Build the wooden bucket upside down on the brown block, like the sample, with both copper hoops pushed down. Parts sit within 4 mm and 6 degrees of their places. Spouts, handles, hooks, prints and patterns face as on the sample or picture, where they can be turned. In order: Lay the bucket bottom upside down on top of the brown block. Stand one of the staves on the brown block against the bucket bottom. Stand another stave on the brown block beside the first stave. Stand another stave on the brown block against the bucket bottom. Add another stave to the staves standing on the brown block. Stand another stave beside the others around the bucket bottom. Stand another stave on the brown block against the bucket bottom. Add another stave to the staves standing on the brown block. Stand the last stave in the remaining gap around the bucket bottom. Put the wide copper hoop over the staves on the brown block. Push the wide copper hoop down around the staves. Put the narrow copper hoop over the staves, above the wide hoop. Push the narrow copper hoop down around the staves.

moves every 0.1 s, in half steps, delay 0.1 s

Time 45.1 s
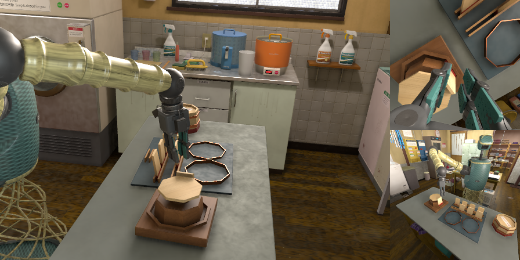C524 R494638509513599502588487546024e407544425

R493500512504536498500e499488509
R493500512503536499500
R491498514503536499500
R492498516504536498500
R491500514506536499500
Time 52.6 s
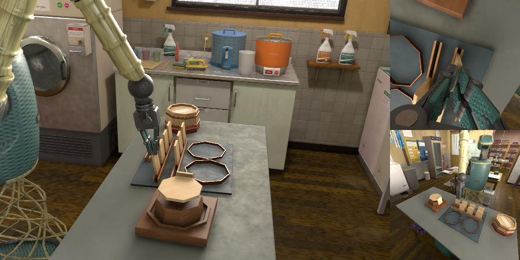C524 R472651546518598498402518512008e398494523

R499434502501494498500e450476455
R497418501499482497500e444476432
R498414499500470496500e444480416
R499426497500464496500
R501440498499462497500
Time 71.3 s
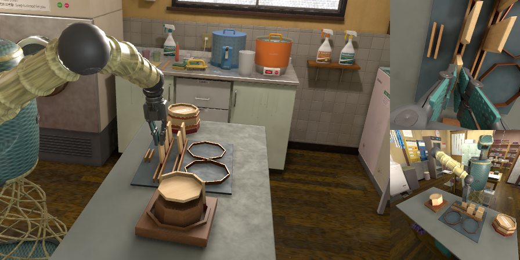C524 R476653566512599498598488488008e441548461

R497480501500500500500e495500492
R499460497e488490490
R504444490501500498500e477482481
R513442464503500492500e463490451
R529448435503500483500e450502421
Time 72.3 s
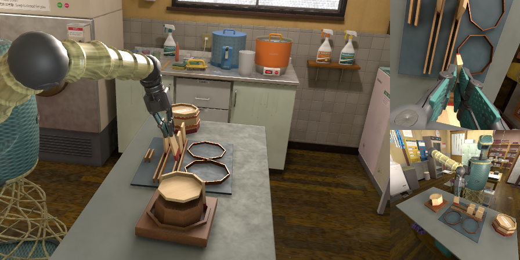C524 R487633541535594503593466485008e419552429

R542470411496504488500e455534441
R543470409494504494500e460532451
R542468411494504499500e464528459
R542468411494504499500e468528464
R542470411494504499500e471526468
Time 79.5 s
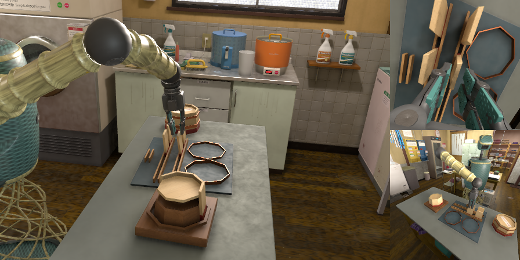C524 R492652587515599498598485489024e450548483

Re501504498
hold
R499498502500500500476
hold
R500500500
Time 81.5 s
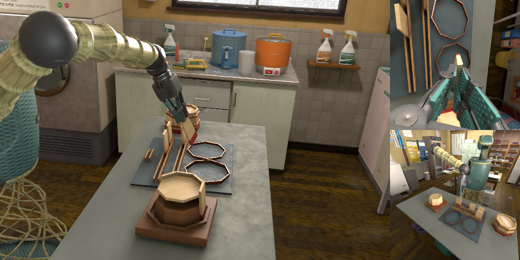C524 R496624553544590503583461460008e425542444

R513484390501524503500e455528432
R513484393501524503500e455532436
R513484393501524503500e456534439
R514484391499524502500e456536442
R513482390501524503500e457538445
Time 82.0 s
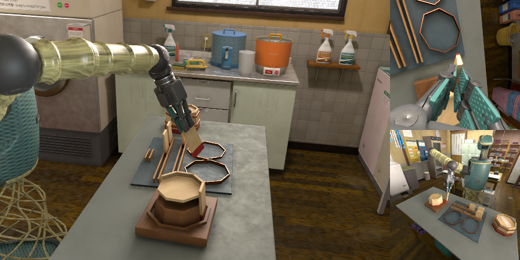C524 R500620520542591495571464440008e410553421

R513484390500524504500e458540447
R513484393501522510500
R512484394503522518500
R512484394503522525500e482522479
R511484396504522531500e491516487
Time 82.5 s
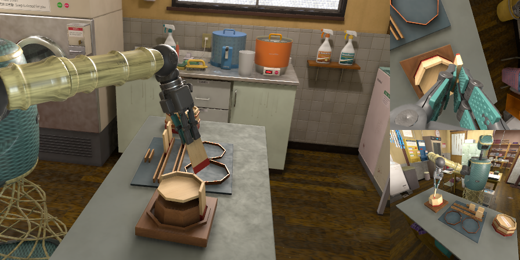C524 R503616492533594490561471426008e401561411

R511496400506520532500e498516492
R509518407505514529500
R508552432503508521500
R504584467503504511500
R501594494500502504500e510534492
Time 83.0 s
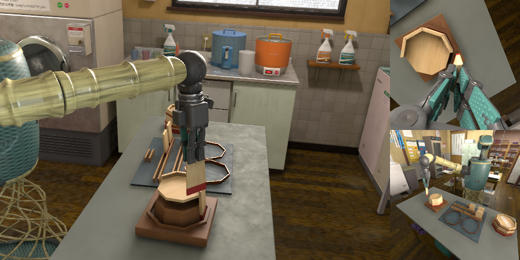C524 R506620467506600493554491417008e400568407

R499586506
R498562511
R498536511
R498516511
R499504506
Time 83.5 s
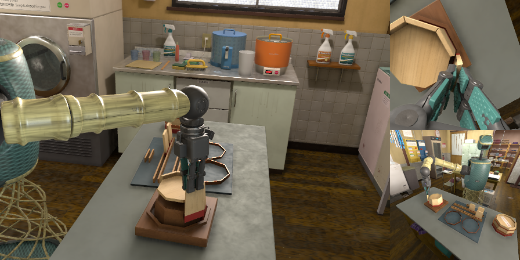C524 R506641467504600493554491416008e403573407

hold
hold
hold
R497506505
R496512510
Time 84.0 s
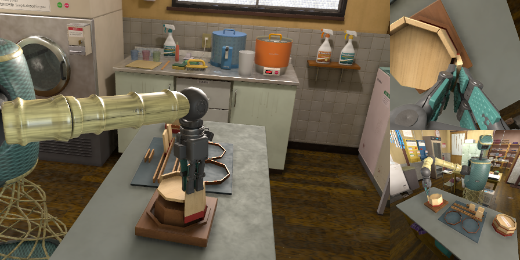C524 R506641468504600493554492416008e403574407

R497516508
R497516505
R495516504
R498516503498500499500
R498512503497500498500
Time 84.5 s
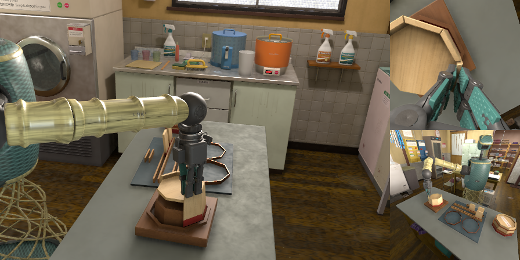C524 R505645469504600493554491416008e403574407

R498508503
hold
R499502502500500500500
hold
hold
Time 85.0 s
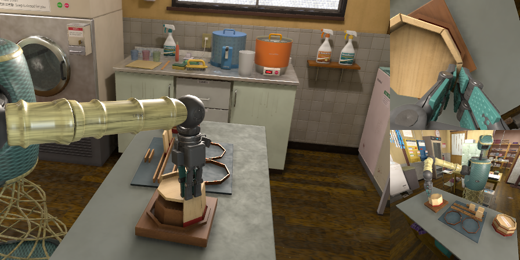C524 R505647469506599491554489416008e403574407

R500502500500500500510
R500502500500500500509
hold
hold
R499496502
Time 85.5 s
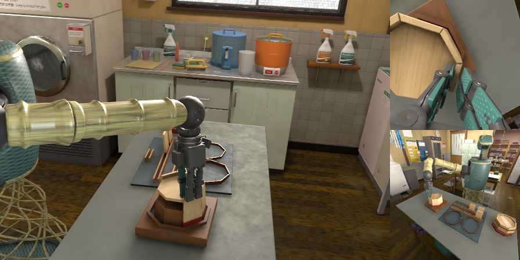C524 R505648469506599491554489416017e403574407

R499490502
R499482506500500500507
R496470518
R491460537498498496500e503486507
R485464566497494486500
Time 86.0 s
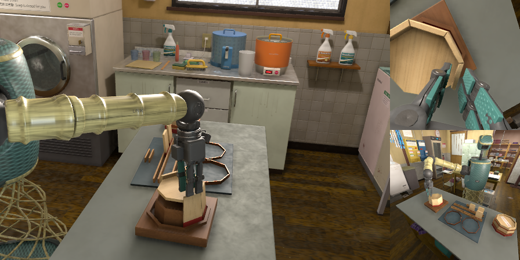C524 R504643472506599491554489416024e403572407

R480476589497488479500
R480484596494482475500
R479492598494480475500e513476517
R479496598497478475500e514480518
R480498596499476476500e517476522
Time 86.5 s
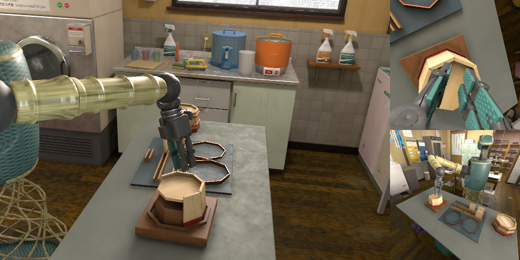C524 R499638496528595489561473426024e405566411

R479498600499474483500e526468533
R477498604498474492500e536462544
R476500606498474496500e541460552
R477500604498474499500e544462558
R477500604500474500500e543464560
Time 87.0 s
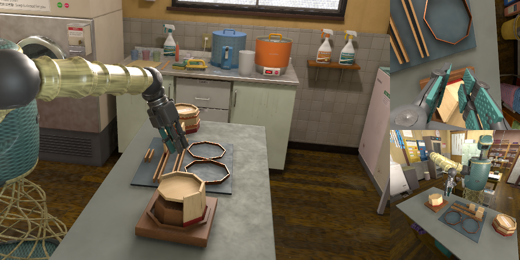C524 R493637524541591495573464443024e414556422

R477500604499474502500e543466560
R477500604499472502500
R477502604500474504500
R476502603497474512500e545472578
R477502601494474517500e549480583
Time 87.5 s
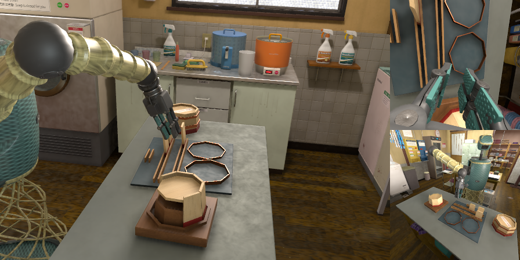C524 R486637552539592503586465463024e426545441

R479504598493476522500e552486587
R477506597491476525500e551490591
R476510598490478527500e552496598
R478516595491484525500e550502600
R482524578494490517500e542508580
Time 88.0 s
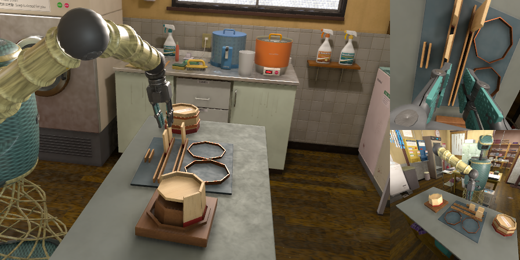C524 R480639579517598500597483485024e439541467

R488530554497494508500
R495526527501498503500
R500518507
R500510500
hold
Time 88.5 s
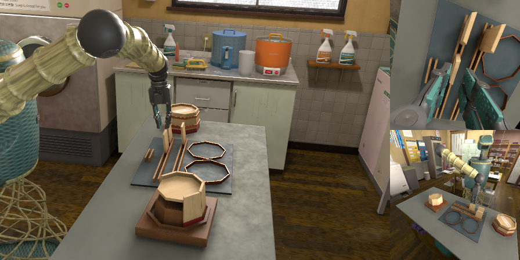C524 R478646589511599499599489489024e446543481

hold
hold
R501510498
R502522497
R502530497498502499500
R503530499e511514505
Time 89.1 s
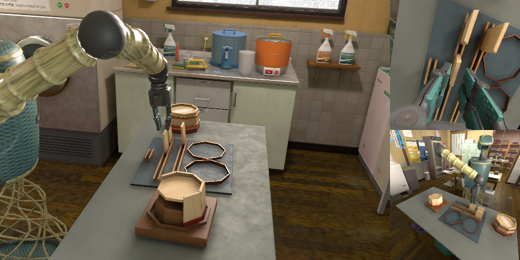C524 R478648589511599499599489489024e447544482

R502520501
R501510498
hold
R499500502
R499500502500500500476
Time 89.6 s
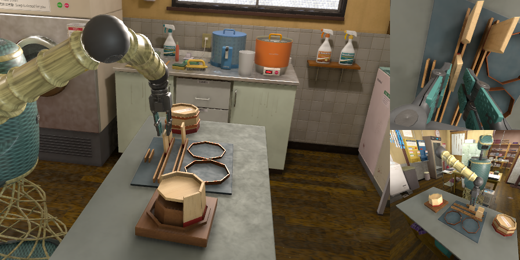C524 R478653588512599498599488488024e449546483

R500500500
hold
hold
hold
R500492500
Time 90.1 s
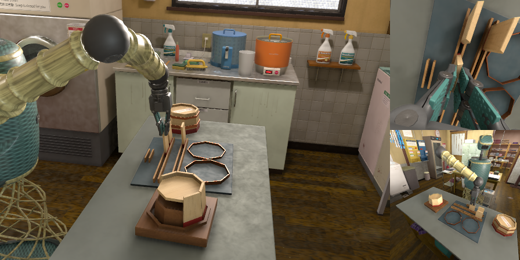C524 R478653588512599498599488488008e449546483

R500478500
R498454499501502498500
R499432494502504497500e475474475
R499416478506510490500e462468455
R502412459509516482500e446460435
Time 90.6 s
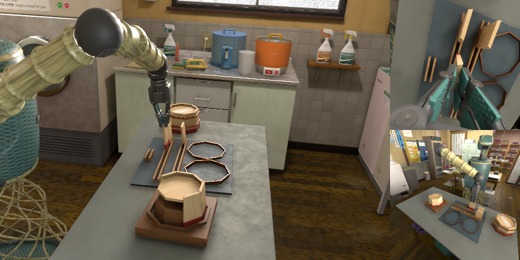C524 R478639586516599500597485484008e443540476

R505424444511522479500e440466427
R507442436512528481500e444476424
R508458432512530481500e447486427
R509466430511532483500e448492429
R507472422510534488500e451502431
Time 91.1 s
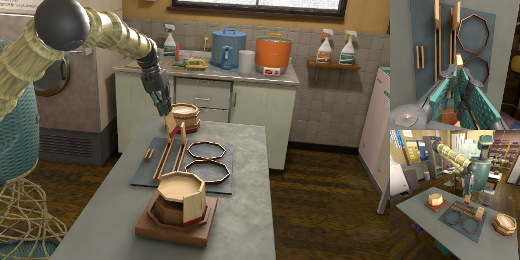C524 R480624570533594505587472460008e430534459

R508476415508536491500e453508428
R510482412508536495500e457514433
R511488408506536501500e458518436
R509490407505538503500e458522438
R509490407505538503500e460526439
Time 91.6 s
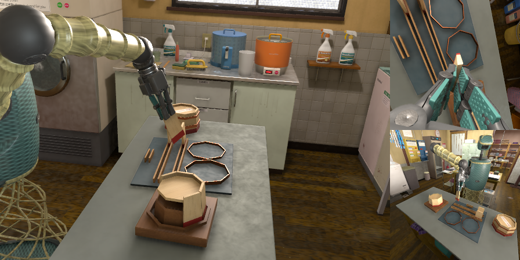C524 R483619546538592501567473431008e417538439

R510492405506538501500e461530442
R510492405504538500500e460532444
R510492405504538500500e460534447
R509490407506538501500e461536449
R509490407506538501500e466546448
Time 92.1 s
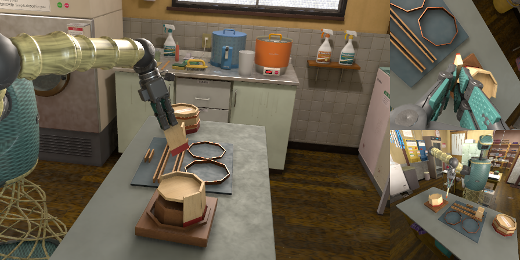C524 R486617519536593493538479410008e406547422

R509492407504538500500e476570445
R511494408504538505500e485584448
R510494409505536510500e489578458
R508496415507534516500e488552471
R507496422506532520500e488530481
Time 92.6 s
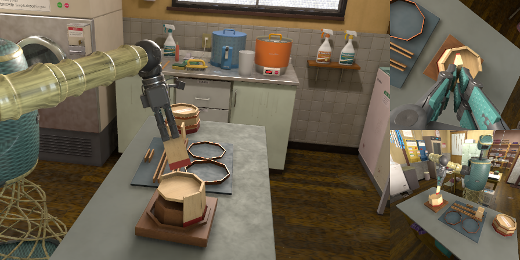C524 R488615492525596488503487401008e398569406

R507498422507530523500e490524486
R507504417507528523500e490524486
R508514408507526523500e489534484
R508528408505520522500
R506562438502512515500
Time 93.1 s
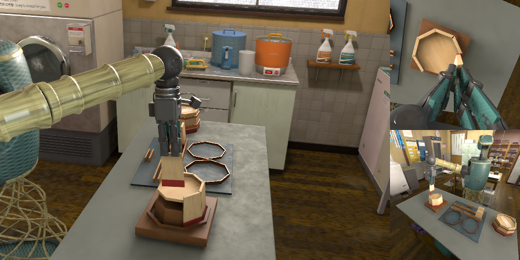C524 R490617470504600492482493402008e395576402

R503590473500506507500
R502592497
R505574508
R505548510
R504524509
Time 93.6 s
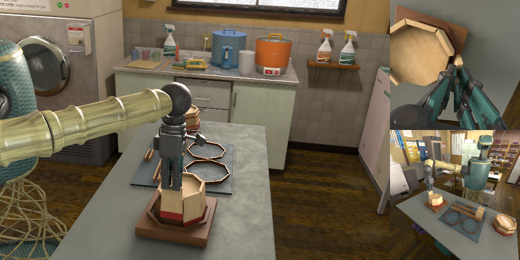C524 R491639465498600492478492403008e395583400

R501508506
hold
R500500500
hold
hold
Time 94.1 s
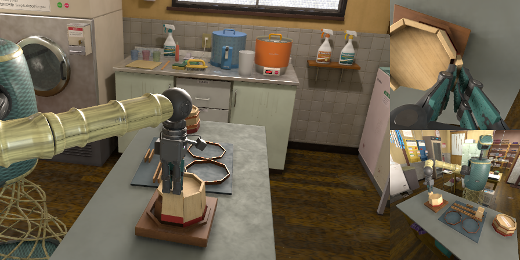C524 R492641465498600492478492403008e395584400

hold
R499498502
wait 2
R500504507
R501510510
R501514510
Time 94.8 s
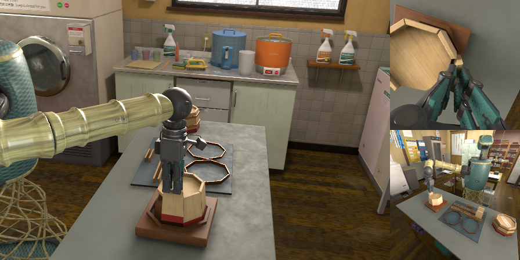C524 R492641466498600492478492403008e396583400

R500516507499498502500
R500518504e508504503
R500516504497500501500e506506501
R500512504
R500506504498500499500
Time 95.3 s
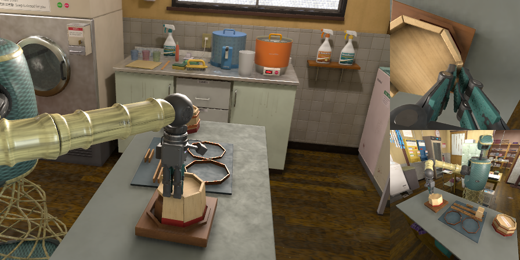C524 R492646468497600491479491403008e398583401

R501502503
hold
hold
hold
hold
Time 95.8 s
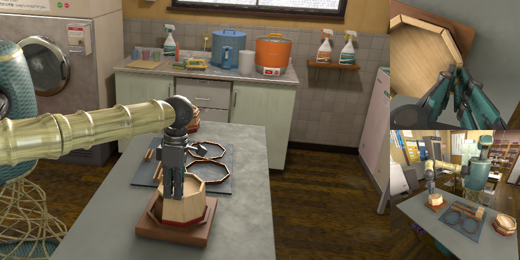C524 R492647468498599490479490403008e398583401

R499500502500500500510
R499500502500500500509
hold
hold
R499494502
R499484502
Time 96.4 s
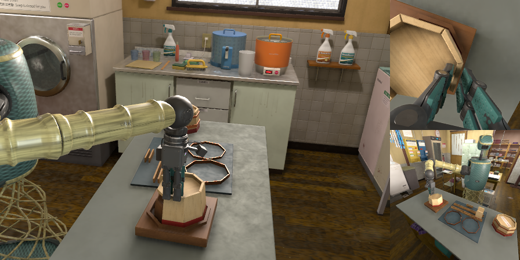C524 R492647468497599490479490403017e398583401

R499470509498500499507
R501452522499498497500
R501452548498494492500
R501470581495486482500
R503488596493480477500e526462526
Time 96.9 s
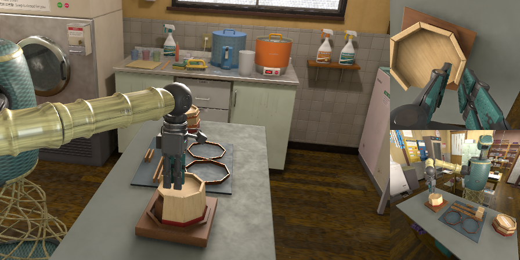C524 R493638475503599489482489402024e400575405

R503496594493474477500e526468526
R502500587493470477500e523470524
R503502582495470478500e523474524
R502500584496468481500e527472529
R502500591495466485500e533466537
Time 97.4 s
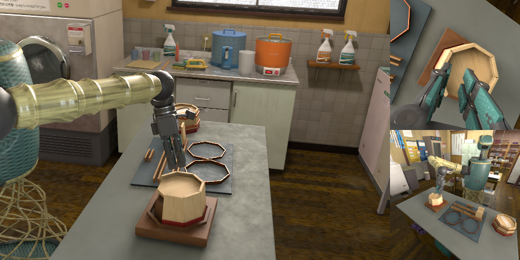C524 R493637497525596486502485401024e406568411

R501500595494464491500e541462547
R502500598495462497500e546462555
R502500598496462500500e547462558
R502502598496462500500e547464560
R501500600494462499500e547468565
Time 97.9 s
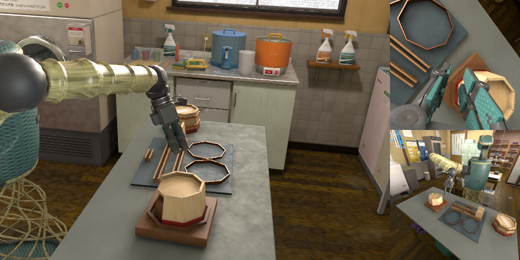C524 R494637526536593492536478410024e421555429

R501500600494462499500e546472566
R501500600494462499500e544474565
R502500598495462497500e543478567
R502502598495462497500e540482568
R502500598495462497500e537484568
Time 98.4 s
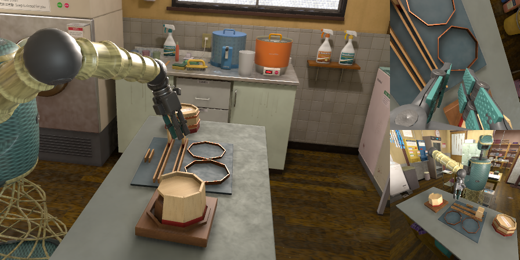C524 R494637550539592498563472427024e430548444

R502500598494464499500e538488571
R503498596493464503500e538490571
R501500593493464507500e537494573
R501500585490466512500e537498573
R501502581488468516500e538506576
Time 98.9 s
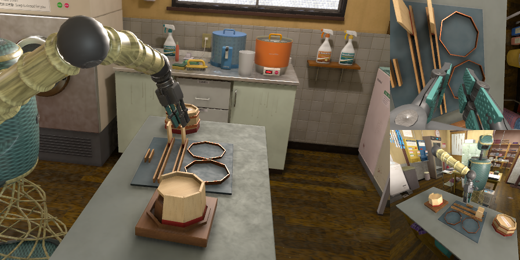C524 R495637579536593506586470458024e443544469

R501502581488470519500e537510580
R500502587487472520500e539514588
R500502594488476523500e540518601
R501514585490482520500e535522595
R500534564493488512500e528526572
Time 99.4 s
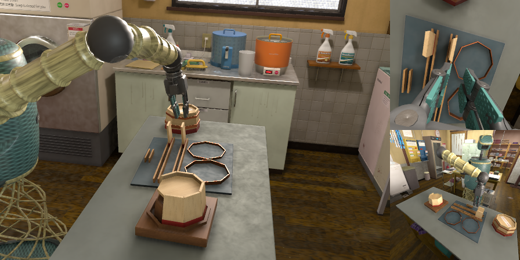C524 R495638603515599501598485485024e453549495

R499540535497494505500
R501530513
R502516501
hold
hold
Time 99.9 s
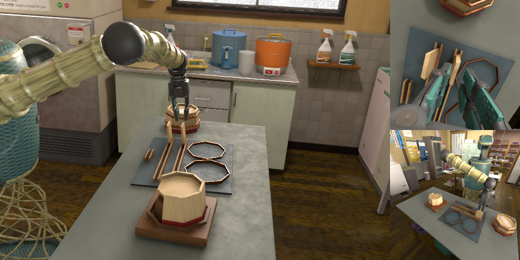C524 R495646610511599499599489490024e456552501

R500500500
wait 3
R498502499
hold
R500500500
hold
hold
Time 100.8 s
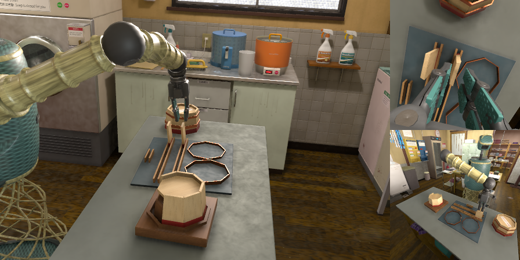C524 R495646610512599499599488489024e456552501

R501510498500502500500
R501522494
R503528495498502499500
R504528498e508516503
R502520501
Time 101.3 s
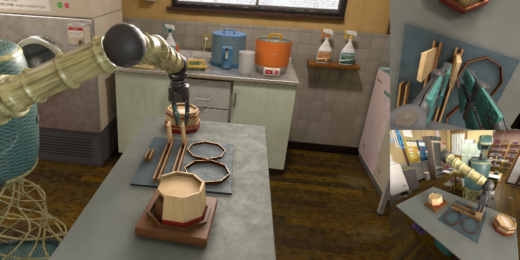C524 R496652609512599498599488488024e457554501

R500512500
hold
hold
R500500500500500500476
hold
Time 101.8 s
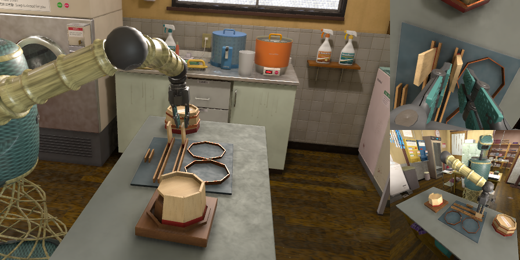C524 R496653609512599498599488488024e458555501

hold
hold
R499498502
R499490502
R498478499
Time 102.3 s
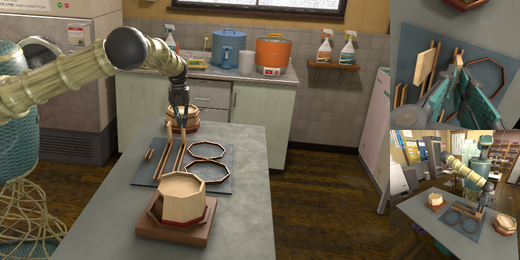C524 R496653609512599498599488488008e457555501

R498454499501502498500
R500430500502504497500e482470487
R498410499506510490500e474460477
R498402496511516483500e464446468
R497404493514522481500e460444466
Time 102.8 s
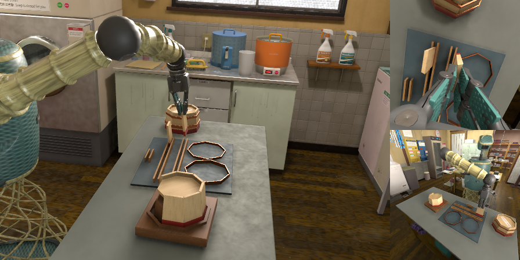C524 R496633608520598502596481480008e451545496

R498414492516526482500e460450466
R499426487517528485500e463456465
R497436482517530485500e463460465
R495448466516532489500e463468458
R493462451514534492500e466476448
